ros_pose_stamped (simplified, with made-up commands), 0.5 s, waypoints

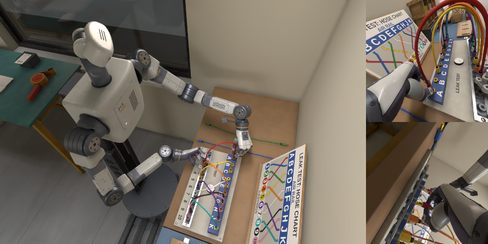R 468 18 58, 91 -35 -20, 36 93 4, 2, tips 17 34 106, 18 57 108, 7 45 61, -10 44 55, -22 43 50. L 593 105 88, -20 -27 -94, -62 78 -9, 2, tips 17 -33 125, 16 -56 126, 6 -45 63, -10 -43 56, -22 -42 51. Base. Camera 631 -507 1203, -27 52 -81, 93 35 -8
right_pose: {position: {x: 0.4680, y: 0.0177, z: 0.0584}, orientation: {x: 0.156, y: 0.759, z: -0.102, w: 0.624}}
right_gripper: {position: 0.0016}
right_thumb: {thumb_x: 0.0170, thumb_y: 0.0344, thumb_z: 0.1059}
right_index: {index_x: 0.0184, index_y: 0.0568, index_z: 0.1080}
right_middle: {middle_x: 0.0066, middle_y: 0.0452, middle_z: 0.0615}
right_ring: {ring_x: -0.0100, ring_y: 0.0438, ring_z: 0.0548}
right_little: {little_x: -0.0221, little_y: 0.0426, little_z: 0.0499}
left_pose: {position: {x: 0.5928, y: 0.1055, z: 0.0878}, orientation: {x: 0.320, y: -0.932, z: 0.097, w: 0.142}}
left_gripper: {position: 0.0022}
left_thumb: {thumb_x: 0.0173, thumb_y: -0.0333, thumb_z: 0.1247}
left_index: {index_x: 0.0159, index_y: -0.0562, index_z: 0.1256}
left_middle: {middle_x: 0.0064, middle_y: -0.0447, middle_z: 0.0627}
left_ring: {ring_x: -0.0099, ring_y: -0.0429, ring_z: 0.0562}
left_little: {little_x: -0.0218, little_y: -0.0417, little_z: 0.0505}
base: {forward: 0.0000, left: 0.0000, turn_left: 0.000}

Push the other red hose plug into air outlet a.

right_pose: {position: {x: 0.4661, y: 0.0170, z: 0.0504}, orientation: {x: 0.160, y: 0.744, z: -0.095, w: 0.642}}
right_gripper: {position: 0.0000}
right_thumb: {thumb_x: 0.0188, thumb_y: 0.0470, thumb_z: 0.0995}
right_index: {index_x: 0.0215, index_y: 0.0437, index_z: 0.0999}
right_middle: {middle_x: 0.0066, middle_y: 0.0447, middle_z: 0.0619}
right_ring: {ring_x: -0.0102, ring_y: 0.0440, ring_z: 0.0546}
right_little: {little_x: -0.0214, little_y: 0.0420, little_z: 0.0503}
left_pose: {position: {x: 0.5928, y: 0.1055, z: 0.0798}, orientation: {x: 0.321, y: -0.934, z: 0.096, w: 0.128}}
left_gripper: {position: 0.0005}
left_thumb: {thumb_x: 0.0190, thumb_y: -0.0531, thumb_z: 0.1172}
left_index: {index_x: 0.0197, index_y: -0.0353, index_z: 0.1169}
left_middle: {middle_x: 0.0064, middle_y: -0.0448, middle_z: 0.0627}
left_ring: {ring_x: -0.0100, ring_y: -0.0431, ring_z: 0.0561}
left_little: {little_x: -0.0215, little_y: -0.0418, little_z: 0.0505}
base: {forward: 0.0000, left: 0.0001, turn_left: 0.000}
